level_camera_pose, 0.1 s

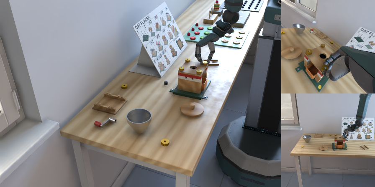R 269 717 1362, -4 94 -34, -99 1 12, 11, tips 11 30 123, 22 59 127, 3 53 123. Base. Camera 849, -3 54 84, 100 5 0
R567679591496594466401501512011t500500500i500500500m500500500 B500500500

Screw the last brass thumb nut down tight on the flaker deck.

R567679591496594465401501513000t504509498i499492497m501498499
